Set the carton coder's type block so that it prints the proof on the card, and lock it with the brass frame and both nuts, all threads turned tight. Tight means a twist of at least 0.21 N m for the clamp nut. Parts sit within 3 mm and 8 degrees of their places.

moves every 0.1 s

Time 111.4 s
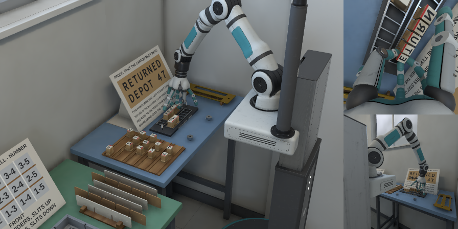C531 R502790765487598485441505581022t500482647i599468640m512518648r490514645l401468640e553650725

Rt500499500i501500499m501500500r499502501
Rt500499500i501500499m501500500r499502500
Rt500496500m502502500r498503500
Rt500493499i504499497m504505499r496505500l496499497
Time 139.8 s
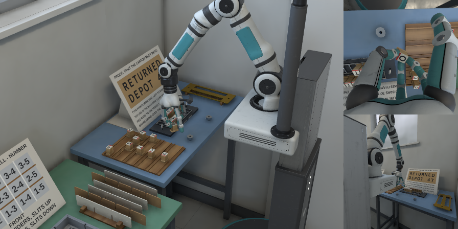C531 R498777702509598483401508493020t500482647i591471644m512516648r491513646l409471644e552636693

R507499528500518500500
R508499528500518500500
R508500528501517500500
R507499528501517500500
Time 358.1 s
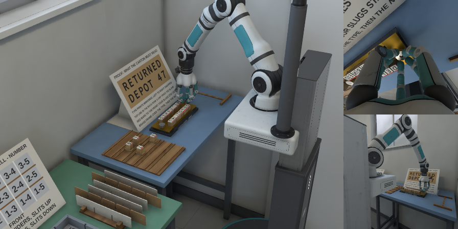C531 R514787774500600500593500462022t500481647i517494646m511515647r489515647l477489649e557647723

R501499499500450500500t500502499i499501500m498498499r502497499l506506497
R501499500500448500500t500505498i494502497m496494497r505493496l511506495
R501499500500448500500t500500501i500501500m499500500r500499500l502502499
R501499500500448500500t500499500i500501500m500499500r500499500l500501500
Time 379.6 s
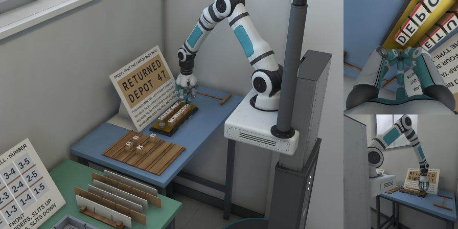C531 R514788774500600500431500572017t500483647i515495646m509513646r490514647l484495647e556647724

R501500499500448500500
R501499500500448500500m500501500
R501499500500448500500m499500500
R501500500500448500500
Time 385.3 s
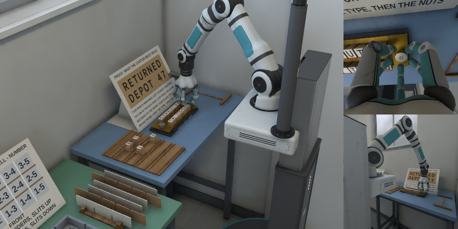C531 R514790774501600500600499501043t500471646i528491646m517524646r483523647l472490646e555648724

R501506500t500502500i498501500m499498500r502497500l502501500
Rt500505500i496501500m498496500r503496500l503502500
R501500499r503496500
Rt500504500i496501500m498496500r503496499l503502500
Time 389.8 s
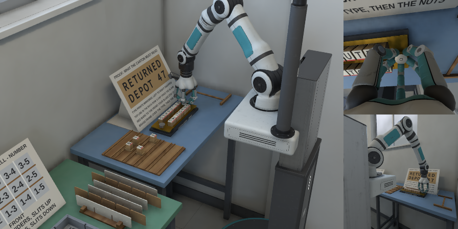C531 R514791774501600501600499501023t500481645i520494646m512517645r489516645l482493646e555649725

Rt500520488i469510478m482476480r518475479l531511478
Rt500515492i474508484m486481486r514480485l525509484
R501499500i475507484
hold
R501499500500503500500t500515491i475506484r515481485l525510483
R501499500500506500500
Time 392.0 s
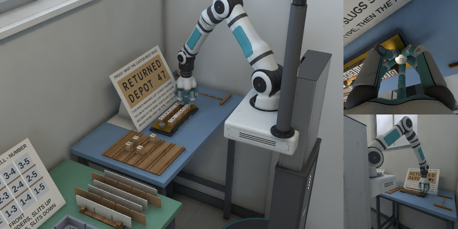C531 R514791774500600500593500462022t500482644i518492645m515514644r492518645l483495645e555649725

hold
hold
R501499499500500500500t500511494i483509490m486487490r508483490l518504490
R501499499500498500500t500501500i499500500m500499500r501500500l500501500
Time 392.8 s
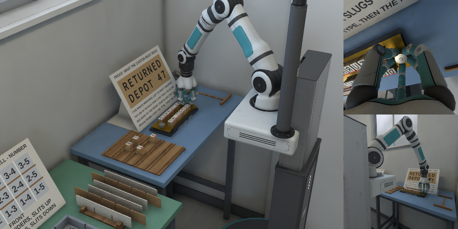C531 R514790775500600500596500472027t500480645i520491646m516516645r491520645l480493646e555649725

R501490499500493500500t500496499i504499499m503504500r497503499l496500499
R500486498500492500500t500492501i507499500m503508501r493505501l492498500
R497484493500492500500i507500501m502507502r493504502l492497501
R492485484500491500500m500504501
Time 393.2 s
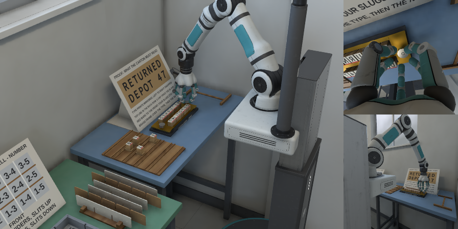C531 R513785772500600500599500484040t500472646i526491646m518522646r485524646l474492646e557646722

R485490472500487500500t500498501m499502501r497501501
R479496461500483500500
R476499456500481500500r499500500
R476499455499480500500t500499500
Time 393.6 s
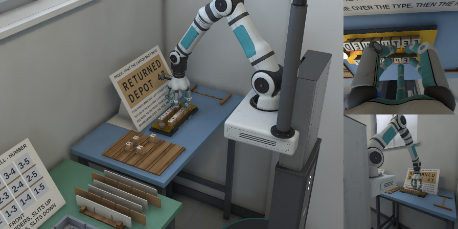C531 R505783758501600501600499506042t500471646i527491646m518523647r483524647l472491646e554643714

R476499455499480500500
R476499455499480500500
R475499455500480500500
R476499455500480501500
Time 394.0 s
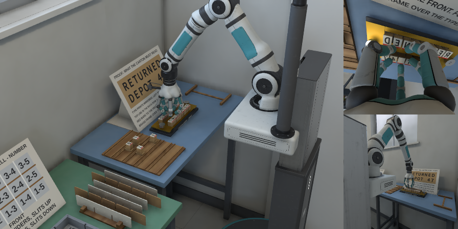C531 R493783738501600501593499536043t500470646i527491646m518523647r483524647l472491646e549642705

R477500457499481501500
R480502462499483500500
R487508474499488500500
R494513487499494501500
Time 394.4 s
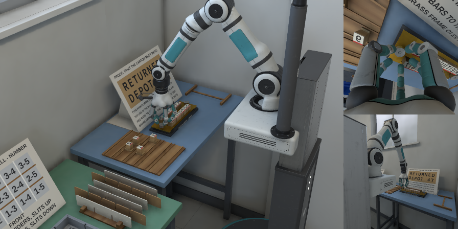C531 R484786721501600501581499558043t500470646i527491646m518523647r483524647l472491646e544643698

R499513496499498501500
R501511500
R501508501
R501506501t500501500i499501500m499499500r501498500l501500500
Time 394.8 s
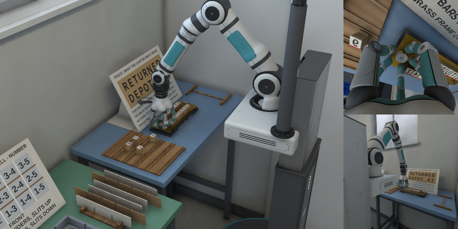C531 R484791721500600500581500559043t500470646i527491646m517524647r483524647l472491646e540646699

Rt500504500i496502500m497496500r503496500l504501500
hold
Rt500504500i495501500m498496500r503496500l504502500
Rt500504500i495501500m498495500r503496500l504502500
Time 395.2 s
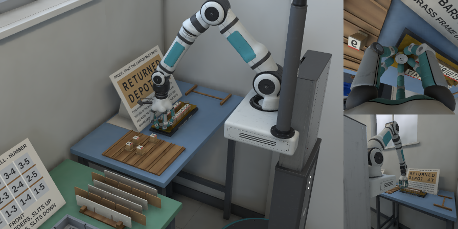C531 R484791721500600500581500559033t500475646i523492647m514520647r486520647l476492646e540646699

Rt500504500i495501500m498495500r503496500l504502500
Rt500504500i495502500m497495500r503496500l504501500
Rt500504501i500501500m500499500r503495500l504501501
Rt500504500i500500499r500499499l504501500
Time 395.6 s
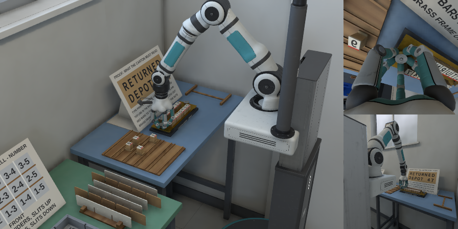C531 R484791721500600500581500559026t500479647i521493647m513518647r488517648l480494647e540646699

Rt500499500r500500499l505502500
R501500500t500499499l506502499
Rt500507497i492503496m494492496r506492496l508502496
Rt500517492i478507488m486481487r514481487l520506487
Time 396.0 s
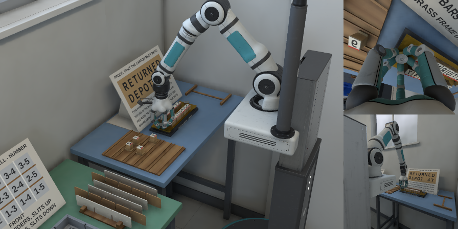C531 R484791721500600500581500559025t500480646i521493646m513518647r488516646l483495647e540646699

Rt500521489i472509483m483476482r518476482l526508481
hold
Rt500519489m483476482r518478482l526507482
Rt500522486i472511480m482474478r520475478l529508478
R501499500500503500500t500524484i469512477m480471475r522473475l532509475
R501499500500505500500t500526482i467512474m479470472r523471472l534510472
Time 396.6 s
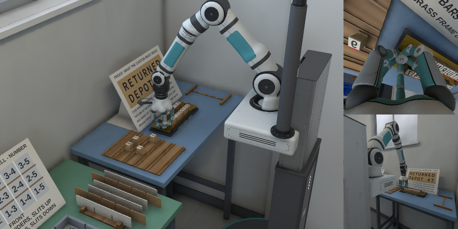C531 R484791721500600500582500558022t500482646i519493646m512517646r489514646l484496646e540646699

R501498501500506500500t500525483m478470472l534509473
R501498501500507500500i467513474r522471473
R501498501500507500500i467514474l534508473
R501498501500507500500
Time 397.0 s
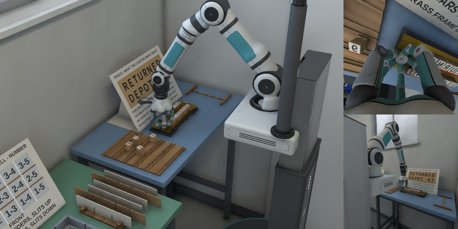C531 R484791721501600500587499550022t500482646i518491646m513516646r490515646l484497646e540646699

R501498501500507500500i468516474m476472472l534506473
R501498501500507501500
R501498501500507501500i468518474m474473472r519470473l534504474
R501498501500507500500
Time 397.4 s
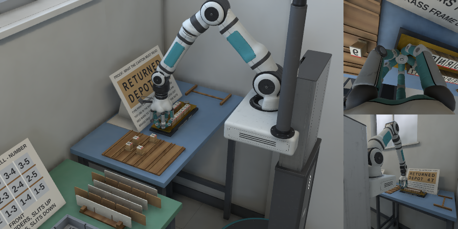C531 R484791721500600500591500542022t500482646i518490646m515515646r491515646l484498646e540646699

R501498501500507500500i469520474m473474472r518469473l535502474
R501498501500507500500
R501498501500507500500i470521474m472474472r517468473l535500474
R502498501500508500500i470522474m471475472l535499474
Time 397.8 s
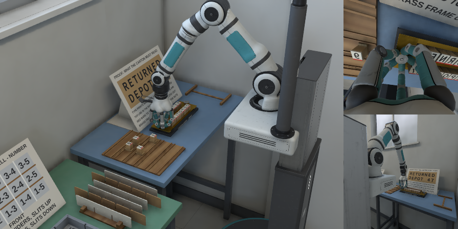C531 R484791721501600500595499532022t500482645i517489645m515514646r492516646l484499646e540646699

R502498501500508500500i470523474m470475472l536498474
R502498501500508500500
Rt500525483i471524474m470476472r516467473l536496474
hold
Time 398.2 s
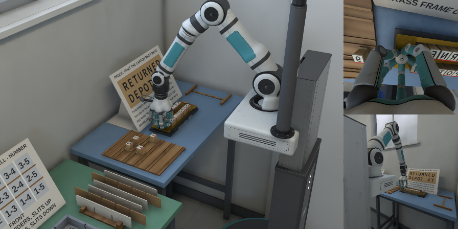C531 R484791721501600500597499524022t500482646i518489646m515514646r492516646l484498646e540646699

Ri471526474m469476472r515467473l536495474
hold
Rt500520488i474520479m477478479r514475481l529500480
R502498501500500500500t500507497i491506495m491493495r506491495l511499495
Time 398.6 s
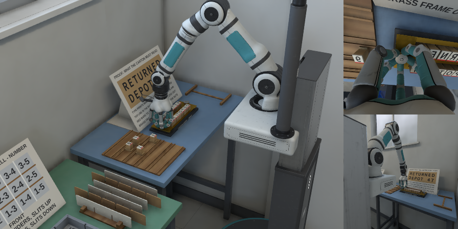C531 R484791721501600500597499525021t500482646i518490646m514515646r489514646l484497646e540646699

R502498501500499500500t500499500i500499500m501500500r502501500l500501500
R502498501500497500500r502502500l500500499
R502498500500494500500t500500499i500500499r501502499l500500499
R501497500500493500500t500500499i500500499m500500499r501501499l500500499
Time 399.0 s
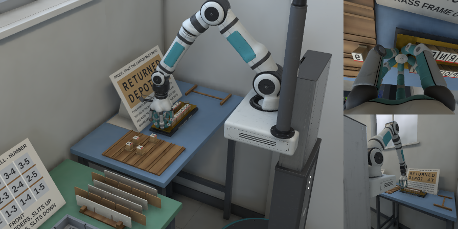C531 R484791721501600500596499528026t500480646i520488646m516516647r489516647l481497647e540646699

R501494501500493500500t500498499i502500499m502502499r500502499l498499499
R501490501500492500500t500493500i507500500m503506500r496506500l492496500
R502486500500492501500t500491500i509501501m503508500r494508500l489494500
R502480500t500494501i507501501m501506500r494506500l492495501
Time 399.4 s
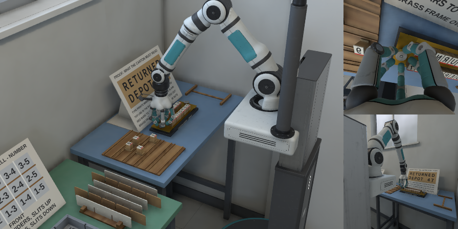C531 R484787721500600501591500541037t500473646i525489646m518521646r486521646l475494646e542644698

R504473501t500498501i502502501m499502501r497502501l498497501
R513467503t500497500i503501500m501503500r497502500l497498500
R524464505t500494500i506499500m503505500r496505500l495498500
R531463507t500491500i509498500m505508500r495507500l491497500
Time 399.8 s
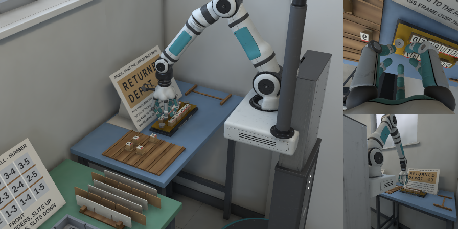C531 R489774722500600501591500542047t500469646i530490646m519525647r482525646l470490646e553636695

R534464507t500489500i511497500m506509500r494509500l490497500
R533467507t500489500i511497500m506510500r493509500l489496500
R529470507t500489500i511496500m507510500r493510500l489496500
R523477506t500489500i511496500m507510500r493510500l488496500
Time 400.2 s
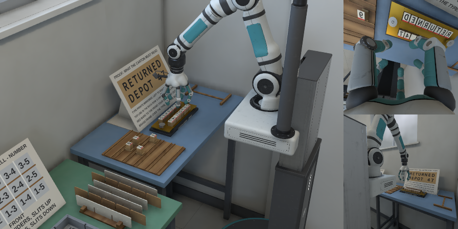C531 R502760725499600501591501542073t500455647i542486647m526536647r474536646l458486646e570628690

R517484504t500489500i512496500m507509500r493510500l488496500
R509491501t500490500i510497500m506508500r494508500l490497500
R503497501500499499500t500494500
hold
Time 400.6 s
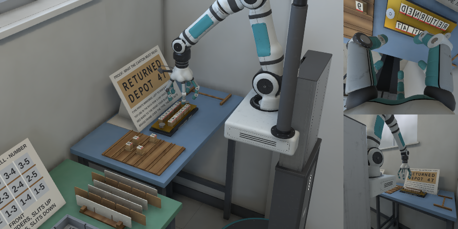C531 R507755726500600500591500542097t500443647i554483647m533546647r467546646l446482647e575627688

hold
R501499500
hold
hold
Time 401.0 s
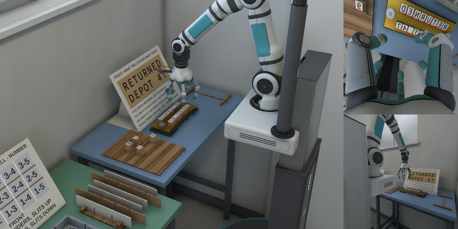C531 R507756726500600500591500542099t500442647i555482647m534547647r466547646l445482646e574627688

hold
hold
hold
hold
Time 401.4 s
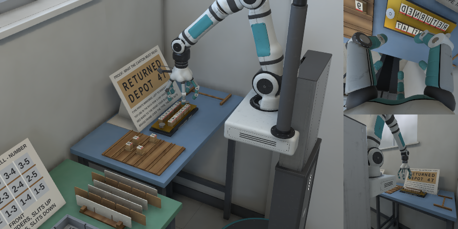C531 R507756726500600501591500542099t500442647i555482647m534547647r466547646l445482646e574627688

done
